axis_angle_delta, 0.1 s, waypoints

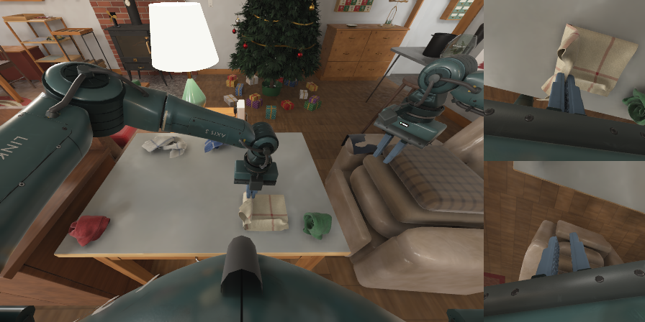R 460 -384 992, 0 0 -100, 87 50 0, 18. L 422 -28 868, 0 8 -100, 1 -100 -8, 3. Base. Head 0 45. Camera 111 0 1321, 71 0 -71, 0 -100 0

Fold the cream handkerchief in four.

right position: 0.0 0.1 0.0; rotation: -0.11 0.56 -0.82 0.2
left position: 0.0 -2.2 -0.7; rotation: -1.00 -0.05 -0.04 2.0; gripper: 0.3
base: 0.0 0.1 0.0
head: 0.0 0.2
